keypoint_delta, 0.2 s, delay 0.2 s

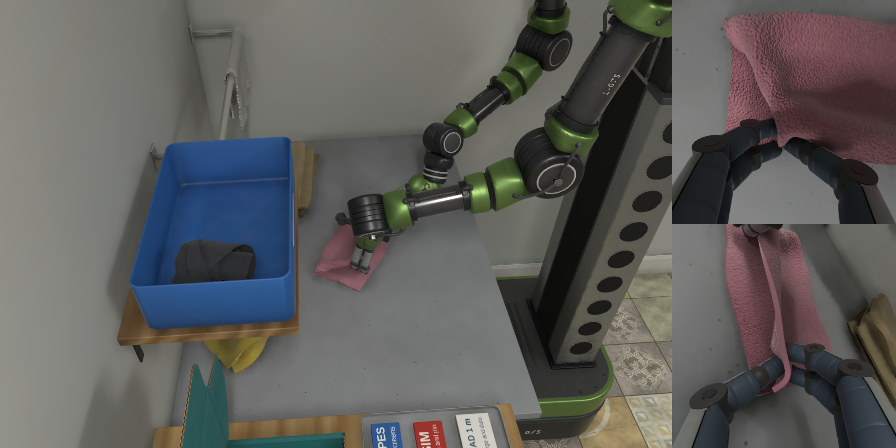R 100 970 1050, -78 59 -22, -62 -65 44, 0, tips 0 -6 141, 12 7 144, -12 6 144. L 35 968 900, -15 98 8, 43 0 90, 0, tips 0 7 142, 12 -10 145, -12 -8 145. Base. Camera 1001, -2 68 73, 100 3 0

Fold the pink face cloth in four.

R502502498503504502498498505t500515492i500490495m500488494 L501504500506502498505502498t500484492i500515494m500514494 B500500500
